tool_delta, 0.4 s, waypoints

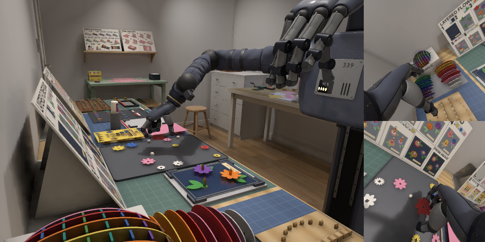R -78 297 840, 0 100 0, -97 0 -23, 25, tips 16 19 107, 16 74 108, 7 44 68, -10 40 61, -21 40 55. L 179 30 370, 0 100 0, 88 0 48, 96, tips 15 12 123, 21 -106 124, 4 -106 125, -13 -107 122, -28 -104 102. Base. Camera 345, 0 26 96, 100 -2 0

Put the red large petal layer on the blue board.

R595477490500500477485t500502500i500497499m500500498r500501499l500501499 L500499500 B500500500
